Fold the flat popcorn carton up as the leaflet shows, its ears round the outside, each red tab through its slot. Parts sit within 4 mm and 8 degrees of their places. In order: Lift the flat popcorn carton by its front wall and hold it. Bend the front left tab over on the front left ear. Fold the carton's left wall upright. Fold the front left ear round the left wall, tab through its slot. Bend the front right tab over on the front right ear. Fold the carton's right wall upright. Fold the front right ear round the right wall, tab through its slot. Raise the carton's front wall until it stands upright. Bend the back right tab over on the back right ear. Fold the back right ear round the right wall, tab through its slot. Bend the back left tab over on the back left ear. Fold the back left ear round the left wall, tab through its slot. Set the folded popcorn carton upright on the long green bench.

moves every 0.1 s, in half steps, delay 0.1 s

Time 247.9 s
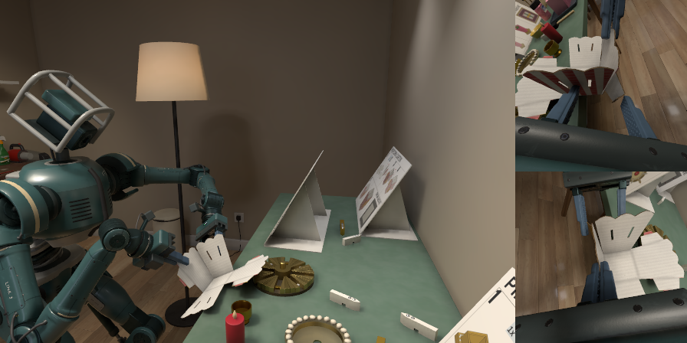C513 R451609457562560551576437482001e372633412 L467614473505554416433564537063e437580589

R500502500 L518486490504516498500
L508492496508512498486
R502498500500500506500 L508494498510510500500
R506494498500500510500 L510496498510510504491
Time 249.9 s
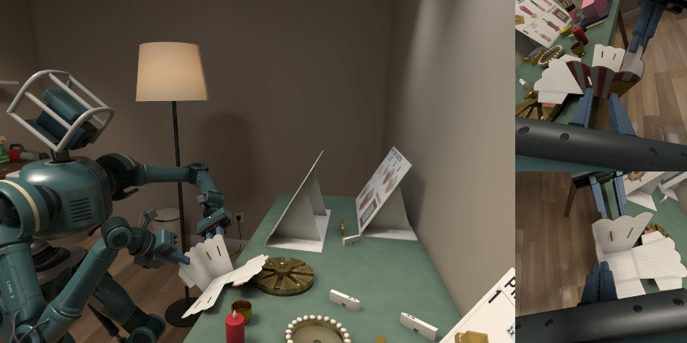C513 R452609457560562552578440482001e374632412 L470606476516541410420558513019e434578594

R500500500
hold
hold
L492496506502500500500
L480488513506498500500
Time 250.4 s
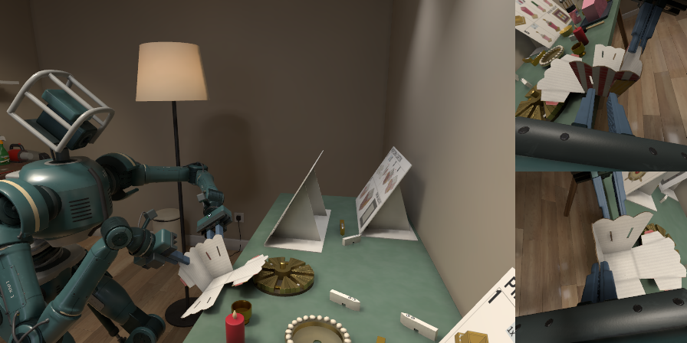C513 R452609457559562551578440482001e374632412 L470606476515542410420558513019e434578595

L456480517514494496500
L434474514522492493500
L424474498524490493500
L431482478522490493500
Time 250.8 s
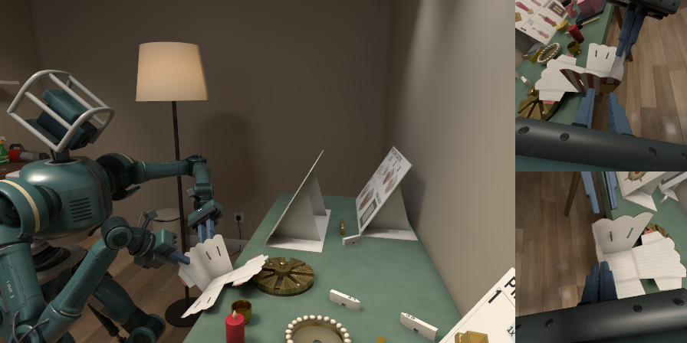C513 R452609457559562551578440482001e374632412 L462603479520549415421559516019e433569598

L457498453514494496500e530486445
L484514440e532500437
L505526448e527512445
Re498500506 L513530464e517518462
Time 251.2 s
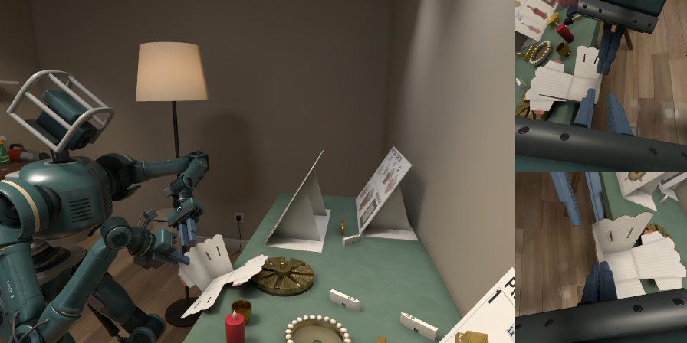C513 R452609457560562551578440482001e374632412 L452603469526557422422560519019e439567585

L513524478
L510520488
L506504494
hold
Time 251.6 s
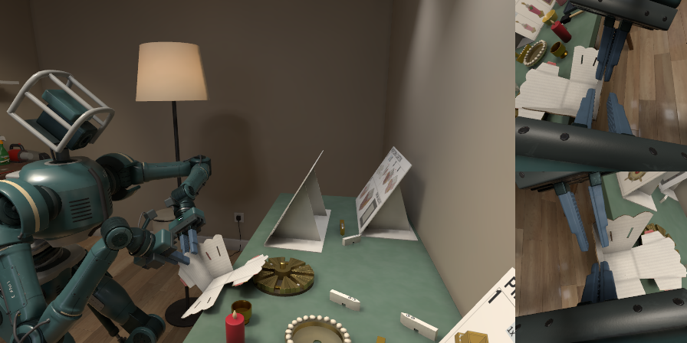C513 R452609457560562551578440482001e374633412 L455607465525557422422560519019e441569582

hold
L500500500500498500495
hold
L500500500500500498495
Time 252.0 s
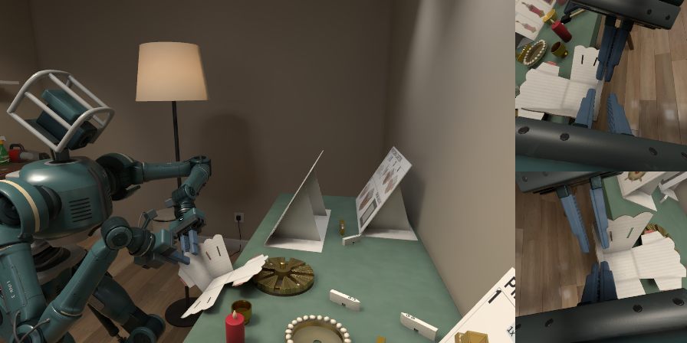C513 R452609457559562551578440482001e374632412 L455607464526557422422560518014e441569582

hold
L500500500500500500497
hold
L498500500500500500497
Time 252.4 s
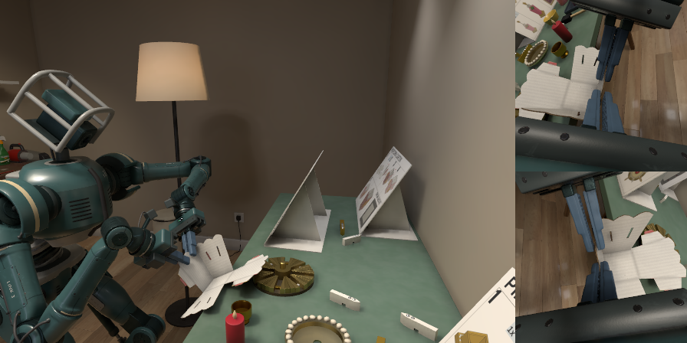C513 R452609457559562551578440482001e374632412 L455607464526557422422560518003e441569582

hold
hold
hold
R502500500500502500523
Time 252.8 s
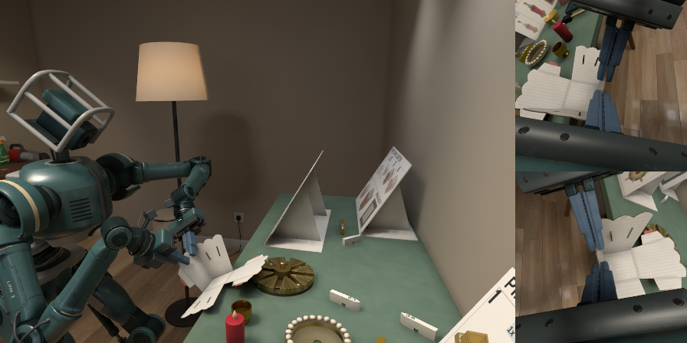C513 R452609457559562552578440482001e374632412 L455607464527557422422561518001e441569582

hold
R500500500
hold
hold
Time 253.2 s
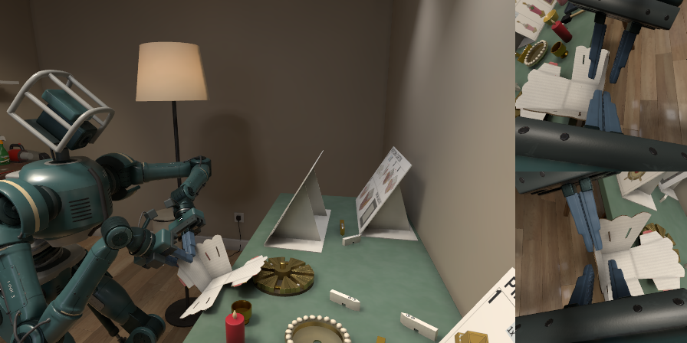C513 R452609457560562551578440481024e374632412 L455607464526557422422560518001e441569582

R500500500
R494492496
R482478489502502500500
R474470483506510502540
R475476481510522504540
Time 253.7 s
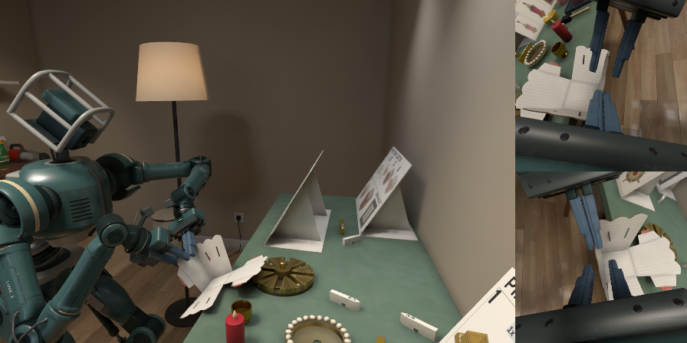C513 R449605455561561550578441478024e374632411 L455607464526557422422560518001e441569582

R482488485514530506540
R490498488516532506533
R496504492516532506500e487518524
R498506492516532506500e487514518
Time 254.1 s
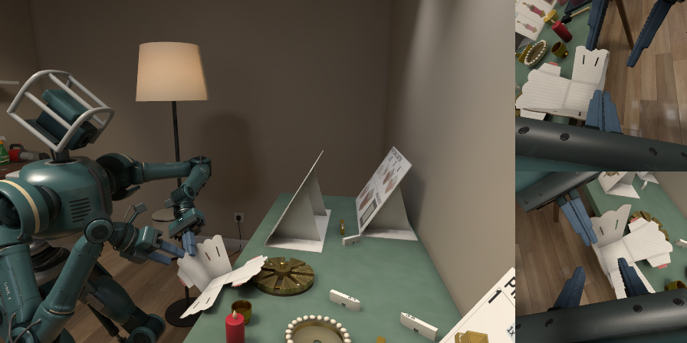C513 R446604452569559542572448454060e371635414 L455607464526557422422560518001e441569582

R496504492516532508500e486506500
R496504490516532508500e486504494
R496506490516532506500e488506498
R496506490516532506500e488504494
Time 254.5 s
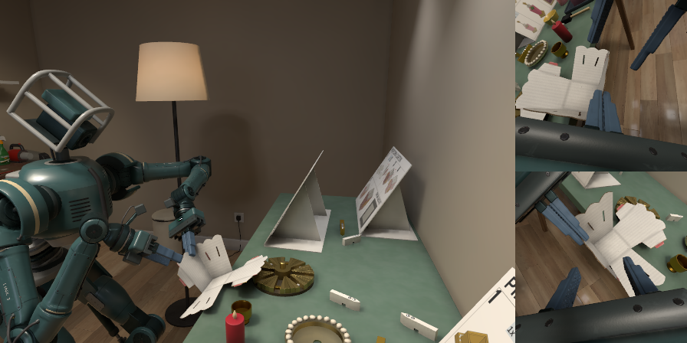C513 R445604450574558533563457435066e369636414 L455607464526557422422560518001e441569582

R496506492516532506500e490498488
R496504490516532506500e492494484
R494506490516532506500e496494484
R494506490516532508500e500494486
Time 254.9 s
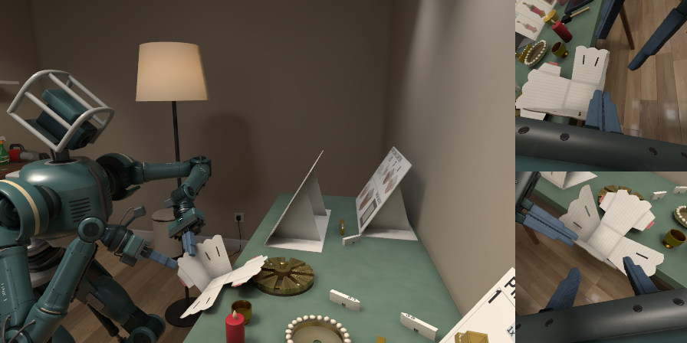C513 R444606448578558522547468417066e366636412 L455607464526557422422560518001e441569582

R494506492516532508500e504492488
R494506492516532506500e506492488
R494506492516532506500e508492490
R494506492516532506500e512490492
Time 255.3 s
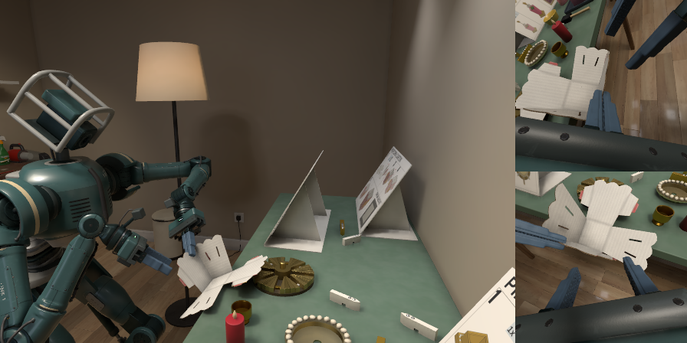C513 R443607446580560510526481405066e367634409 L455607464526557422422560518001e441569582

R496504496512526506500e514490494
R498504502510520504500e514492498
R498504504506512502500
R500502502502504502500
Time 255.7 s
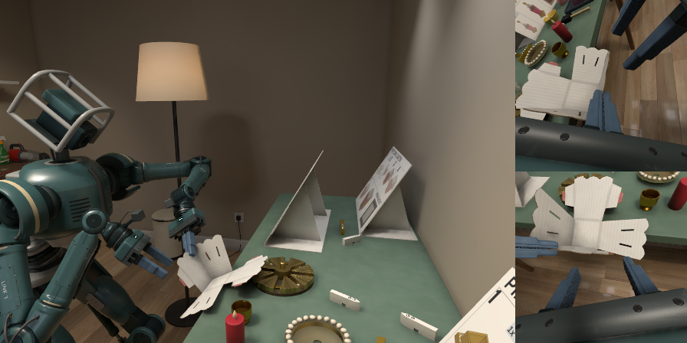C513 R442608446578562501510490401066e369632408 L455607464526557422422560518001e441569582

R500500500
hold
hold
R508508500e498496490
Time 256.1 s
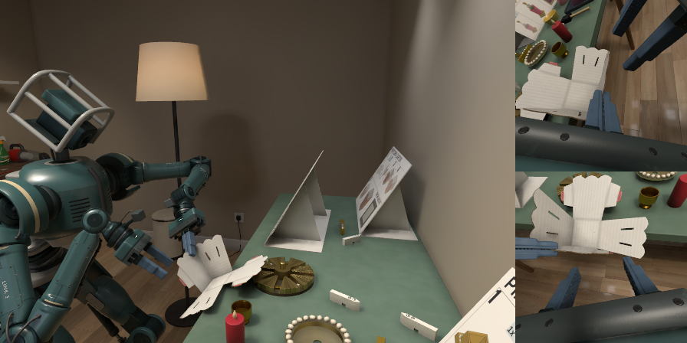C513 R442608446578562501509491401066e370632408 L455607464526557422422560518001e441569582

R520518501e495490480
R534530501e495482470
R544538501e497478466
R544540501500500502500e499486480
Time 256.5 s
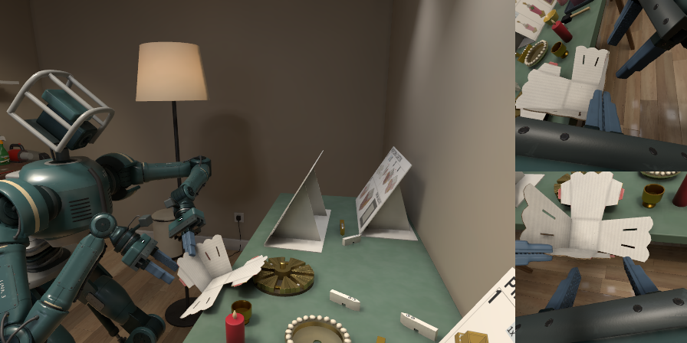C513 R449614446578563501509490401066e369629403 L455607464526557422422560518001e441569582

R538534503e502496498
R524518511e508500506
R513504520e516498508
R507496524e522490501
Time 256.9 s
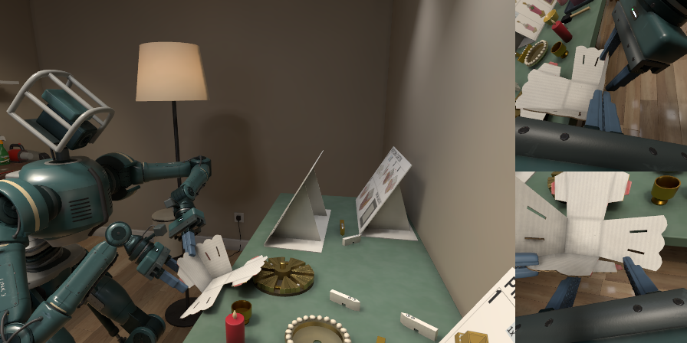C513 R454618448577563501509491401066e371628403 L455607464526557422422560518001e441569582

R505496520498498500478e522484493
R498500510492488500500e505482480
R492504492484478500500
R488506482482474500500
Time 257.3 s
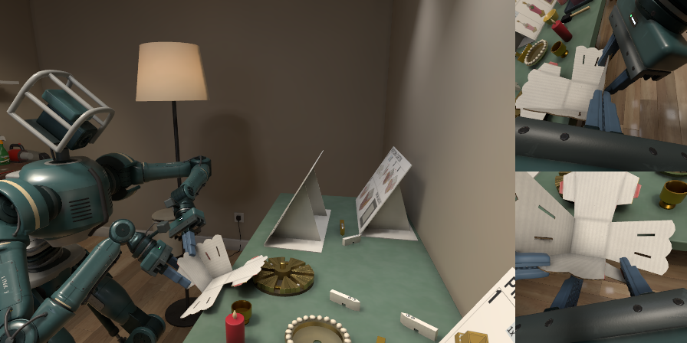C513 R454619450577564503517484403048e372625399 L455607464526557422422560518001e441569582

R490506482482474500500
R494504488488484502500
R498502494
hold
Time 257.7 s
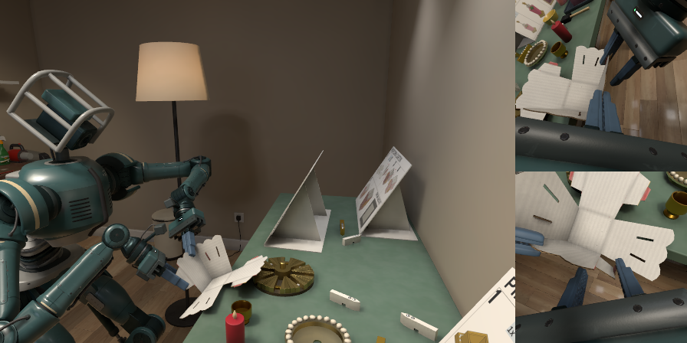C513 R453620447576565507528476407044e369621393 L455607464526557422422560518001e441569582

R500500500500500500462
hold
hold
L502500500
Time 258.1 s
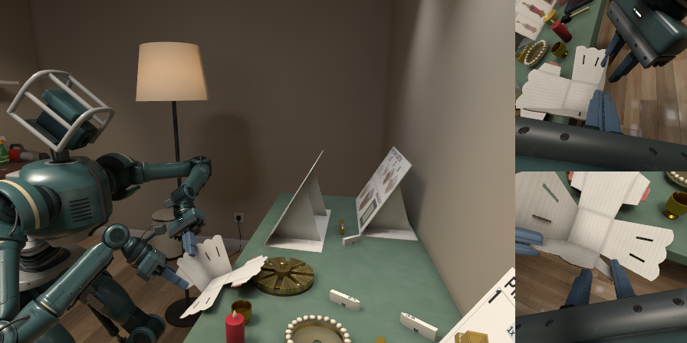C513 R453620447576565507528476407021e369621393 L455607464526557422422560518001e441569582

hold
hold
hold
hold
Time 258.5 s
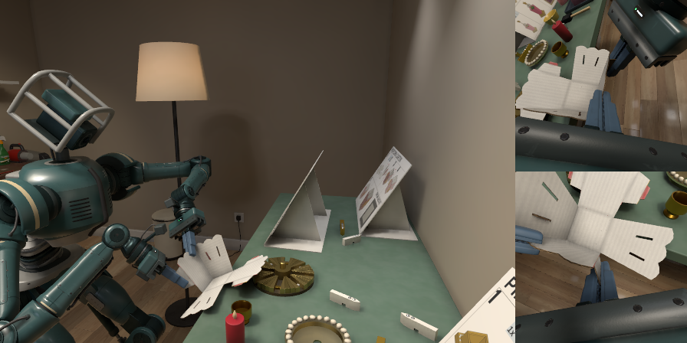C513 R453620447576565507528476407002e369621393 L455607464527557422422560518001e441569582

R500500500500500500540
R500500500500500500540
R500500500500500500540
R500500500500500500540
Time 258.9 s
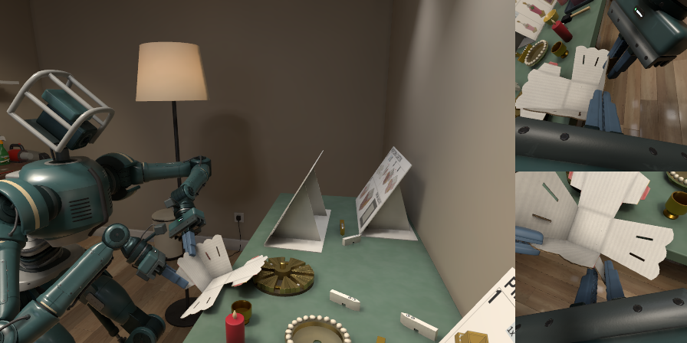C513 R453620447576565507528476407017e369621394 L455607464526557422422560518001e441569582

R500500500500500500534
hold
hold
hold
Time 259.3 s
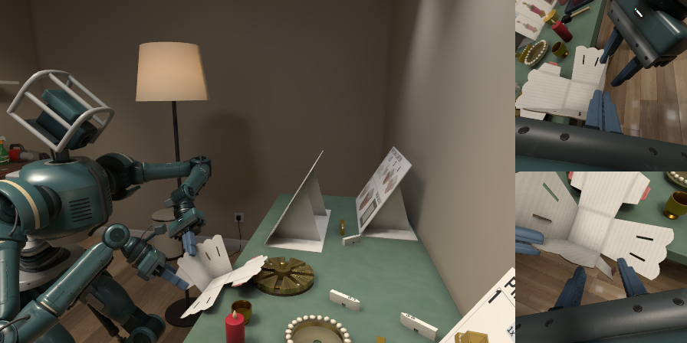C513 R453620447576565507528476407056e369621394 L455607464526557422422560518001e441569582

hold
hold
hold
hold
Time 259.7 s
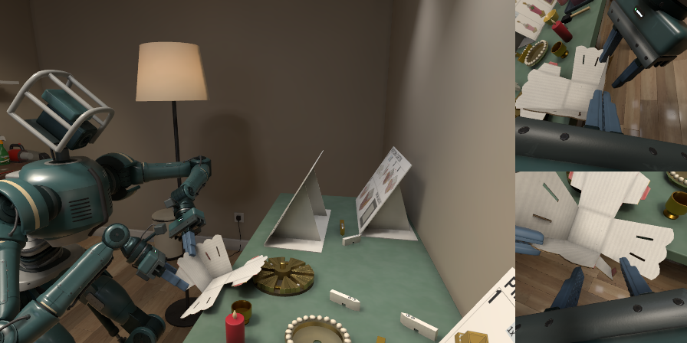C513 R453620447576565507528476407056e369621394 L455607464526557422422560518001e441569582

hold
R496500494500494498508
R492498486498486498500
R483494474496478496500
R481492467494470496500
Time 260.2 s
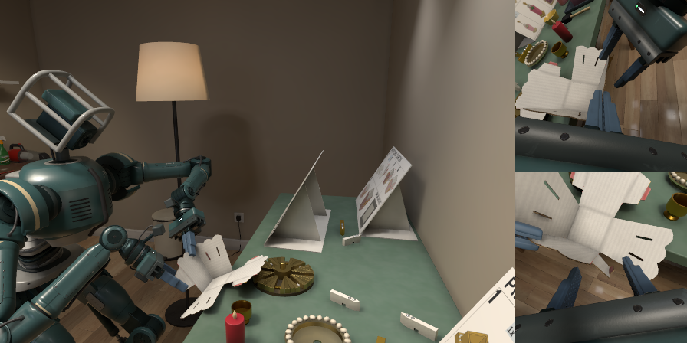C513 R452619445576564511534475409064e364619388 L455607464526557422422560518001e441569582

R483498464492466494500
R487502466492464494500
R493508468494464494500
R499510466494464494500 L498502500
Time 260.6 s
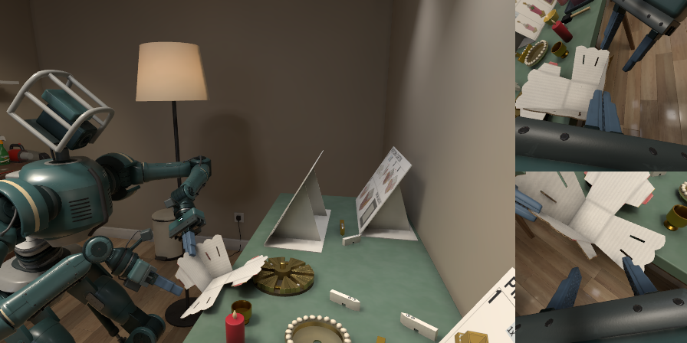C513 R448619438574562527554468422064e351609378 L455607464526557422422560518001e441569582

R501512468494464494500
R499514468494464494500 L500500500
R499516468492464496500
R499514468492466496500
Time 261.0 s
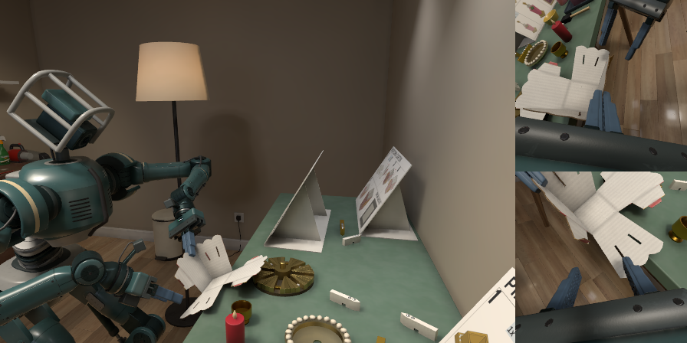C513 R448622431568560543571463440064e345600373 L455607464526557422422560518001e441570582

R499512470494464494500
R499512468494464494500
R499512468492464494500
R497514470492464494500
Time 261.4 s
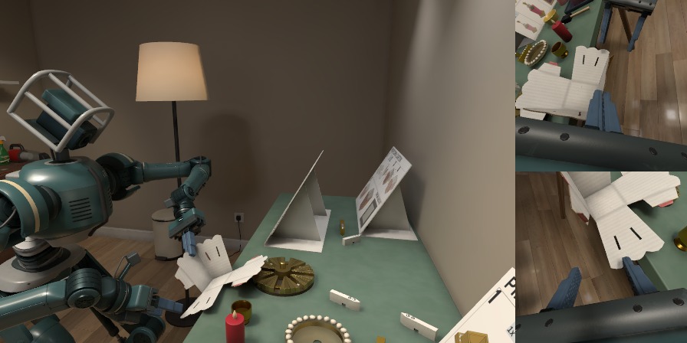C513 R448624424557560556582457462064e345599373 L455607464526557422422560518001e441569582

R499516468494464494500
R501520468494466494500
R515532476494474494500
R528544487496484496500
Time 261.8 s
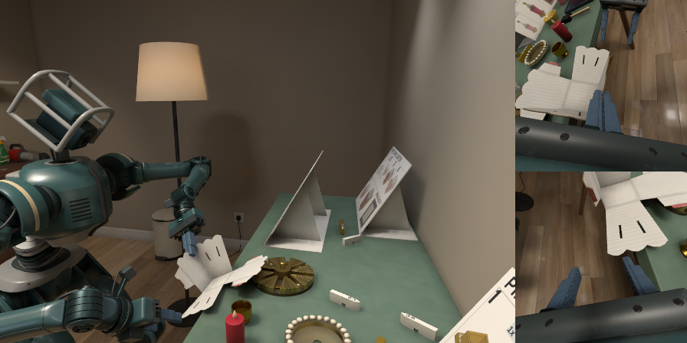C513 R449628417545561566586452485064e350603375 L455607464527557422422560518001e441569582

R530534513
R521512537498498500500
R505476544498498498500
R491448542500496496500
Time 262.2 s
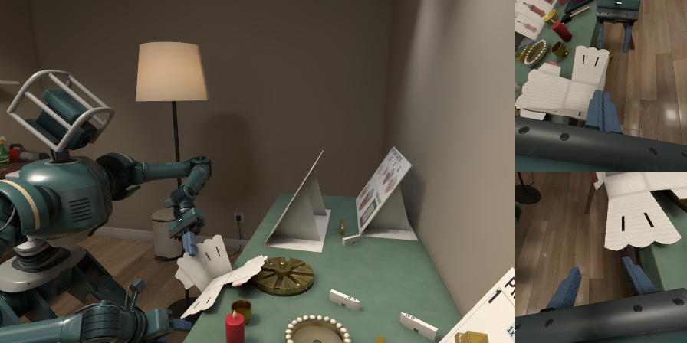C513 R454634420542561567587451491064e356607377 L455607464527557422422560518001e441569582

R489436544500494494500
R495442550498492492500
R504452558498488488500
R512462562500486488500
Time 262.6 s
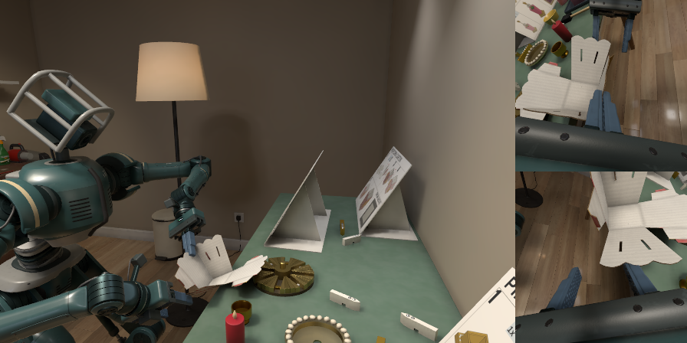C513 R452620431542560568584446496064e358604377 L455607465527557423422560517001e441569582

R518478558500488490500
R519492551500490492500 L496504496498504500505
R515496538 L500502500500502500490
R509500528500498498500
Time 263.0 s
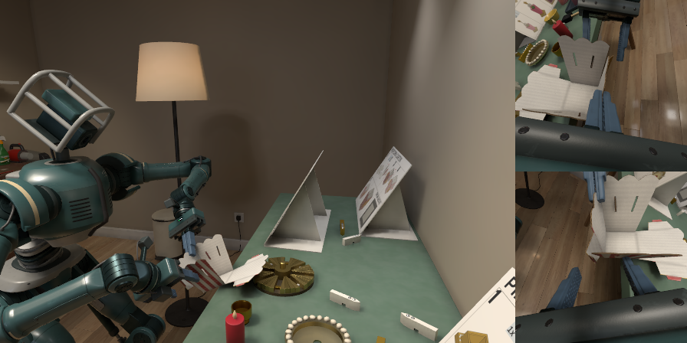C513 R455616442541557572580440502064e365607380 L455607465527557422423561517001e441570582

R502500514
R500500506
R500500500
hold
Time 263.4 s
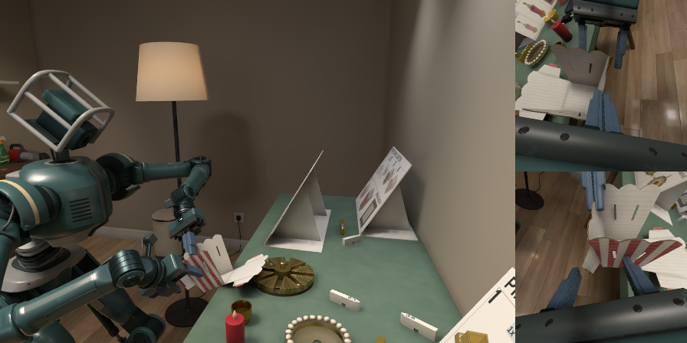C513 R456616445541557572580440503064e366607381 L455607465527557422423561518001e441570582

hold
hold
R518492496502494500494
R532486493502488500487
R528486497498486500500 L500500498
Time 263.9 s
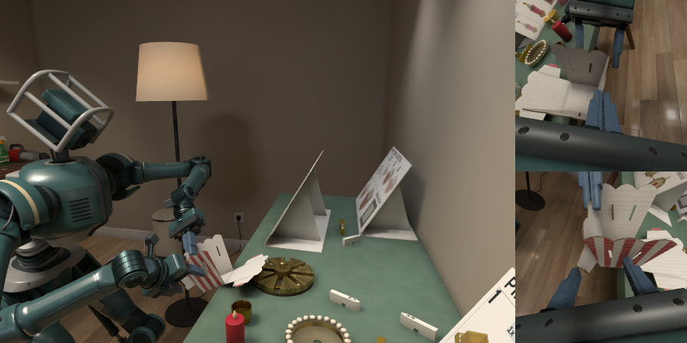C513 R459615444537556574580440506064e370607383 L455607465527557422423561518001e441570582

R512492500494488500477
R506494500492488500500
R504496500492490500484 L502500500500500502500
R506496500 L504498500500500506500
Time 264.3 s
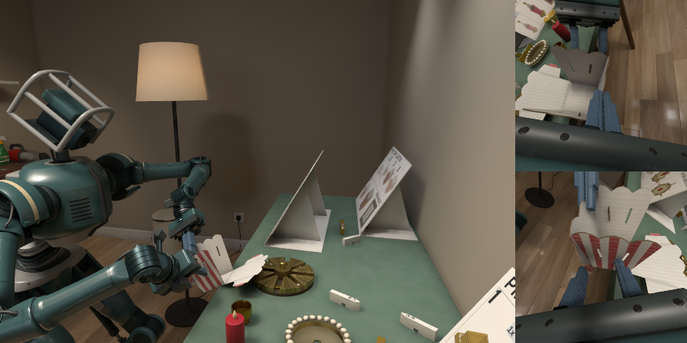C513 R461613444531560574579440516034e376605384 L455607464527557422422560518001e441569582

R508496500500502502496 L506496500502500510500
R508498500506510502500
R506498502512516502500
R504498502514518500500
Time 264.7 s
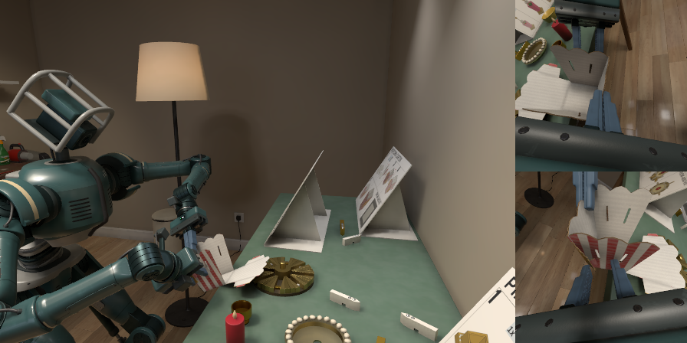C513 R463613444534558574580441509030e375605384 L456606464524559423420557518001e441568581

R504498502514518500500
R502498502516520500500
R502498504518524502500
R502500506518526502500
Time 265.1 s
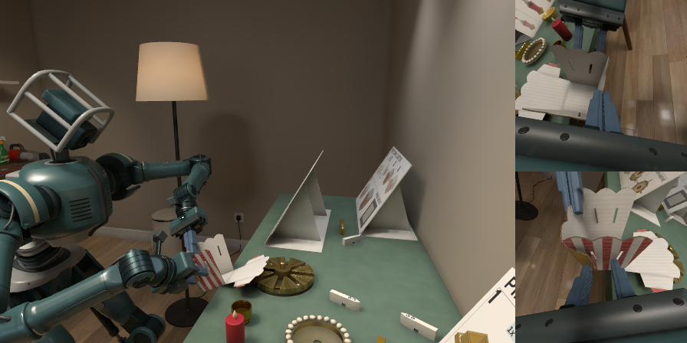C513 R463612444544550575580441493030e371607383 L456606464524559423420557518001e441568581

R502498506518524500500
R500498502512514500500
R498498498
R488490484 L498506500500500496500
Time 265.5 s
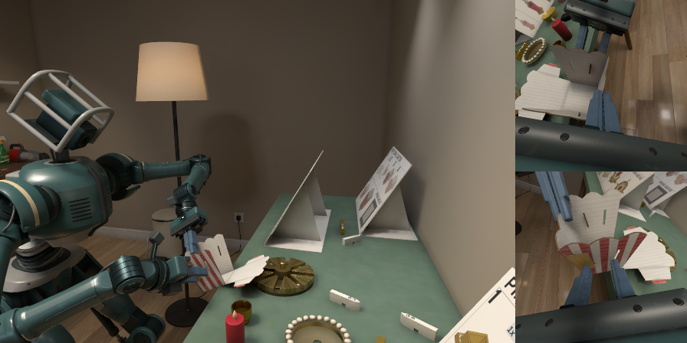C513 R463612445554543573578443476030e365610382 L456606464524559423420557518001e441568581

R479480469 L494508500498500492500
R483482472
R494494490500500500500
hold
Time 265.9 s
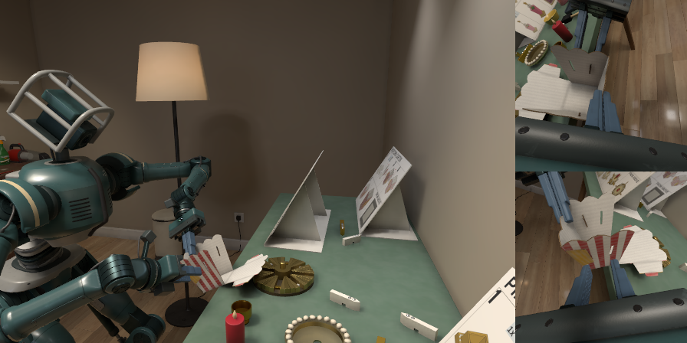C513 R460609440554543573578443476030e362608380 L455607464527557422422560518001e441570582

hold
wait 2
R496496494496498502536 L492502502500502500500
R492492488492494506500 L480506507
R496484484486488510500 L466514513500504500500
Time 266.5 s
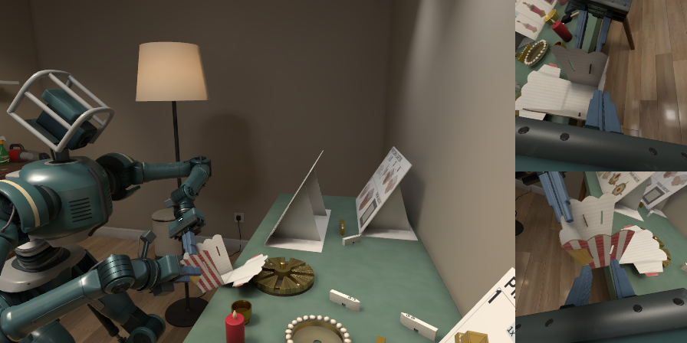C513 R459608440553545572579443478038e362606379 L454607465526557422422560518001e441570582

R502478482482484514500 L459520519502508502500e494502516
R510472484478482517500 L467518523506516510500
R514470488479480519500 L485506524508520518500
R514474492478480517500 L507492522509518522500e492462514
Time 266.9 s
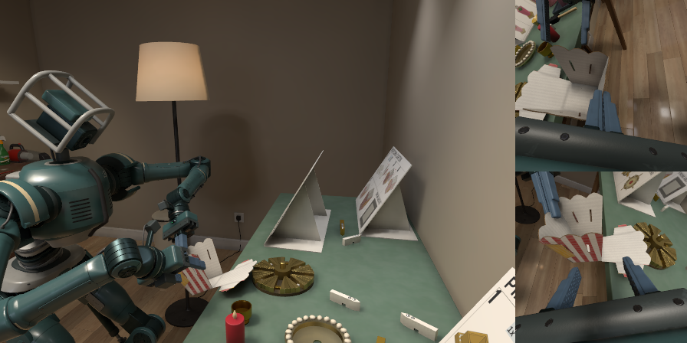C513 R460603436538559571587450495066e374599380 L447611469517560422421556526001e439566586

R514478492478482517500 L519486519509518524500e496488506
R514482496478482517500 L522482515511520524500e500508500
R514488502478480517500 L524482513513522524500
R514496506476480517500 L526482511513524524500
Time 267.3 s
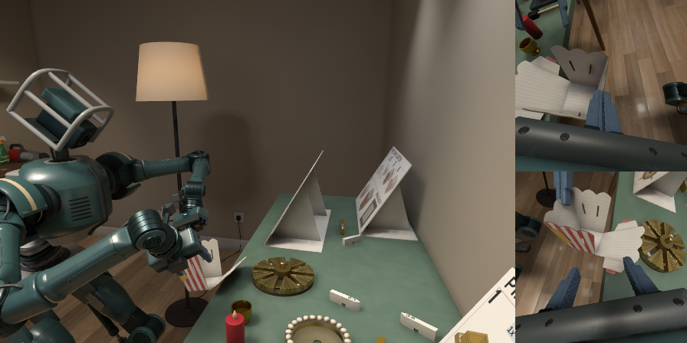C513 R463599435520574565591462515066e388591386 L450608473495567426418540541001e439566586

R516494508476480517500 L528480509513524524500
R514500510477480519500 L530484507515524522500
R514500510477480519500e553444547 L532484503515522520500
R514498510476480517500e545442547 L526486501510516516500
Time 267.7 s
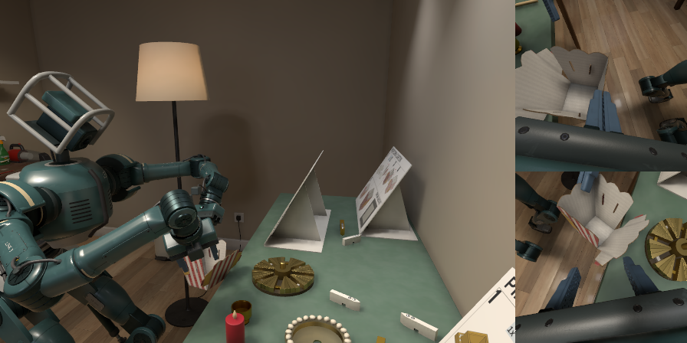C513 R466598437500585552592479534066e400580395 L456604475470571436422521559001e442568577

R514498510478482515500e541442547 L518492500508510510500
R512500508482486512500e531454541 L512498500504506504500
R508498504488490508500e521466529 L506498500502502500500
R504500502494494504500
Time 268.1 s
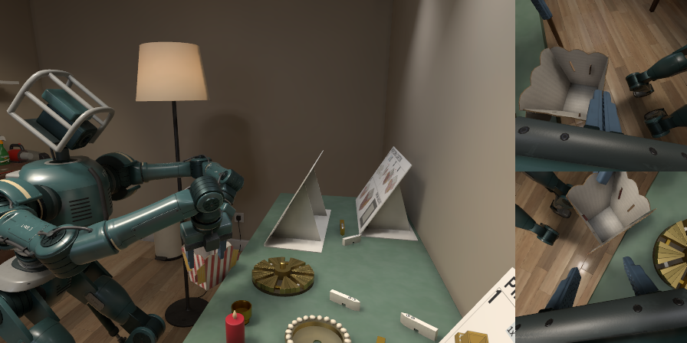C513 R469598438485591539588494547066e407570404 L459602475460571442426512566001e444567572

hold
hold
hold
R498508502498502498500
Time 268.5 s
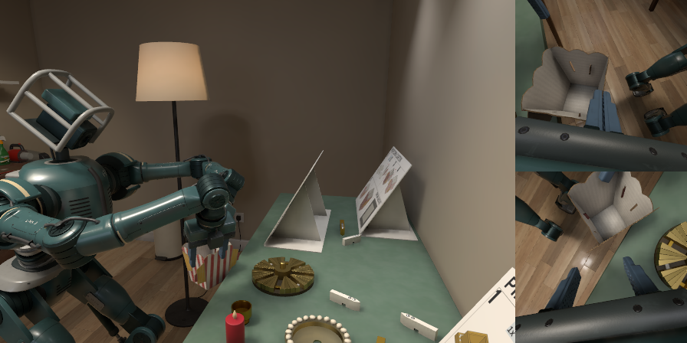C513 R469598439484591537587496549066e408569405 L459602475460571442426512566001e444567572

R496518508496500496500e492504484
R492532514494500494500e485506478
R490544518492500490500e483514474
R491552520492500490500
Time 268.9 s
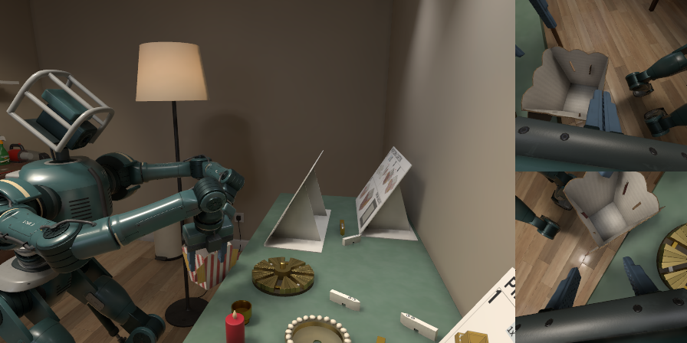C513 R468604441488594533587494549066e405571401 L459602475460571442426512566001e444567572

R491550520492500490500
R493544520492500490500
R492538516494500492500
R500520516496500496500
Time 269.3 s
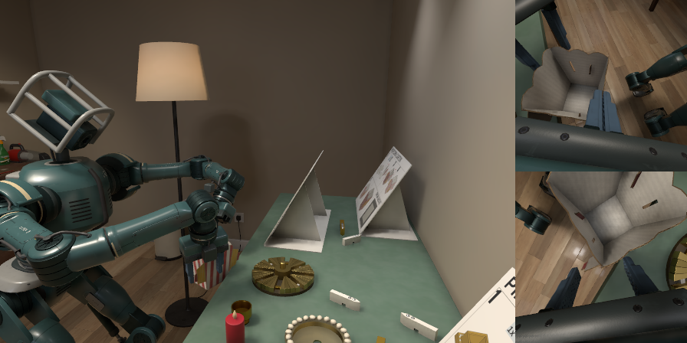C513 R466614445495596527586491549066e403576398 L459602475460571442426512566001e444567572

R510504518
R517496522
R514496518500502500478
R508498506500512502500
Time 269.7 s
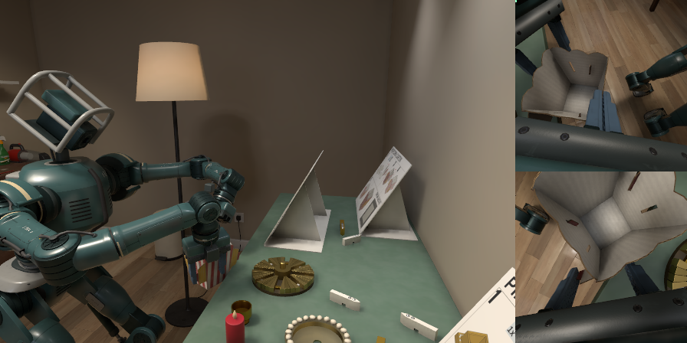C513 R468614449495596526587491549061e405576401 L459602475461571442425512565001e443567572

R500502488500526504500
R493502480502532506500
R493504478500530506500
R496504486500520504500
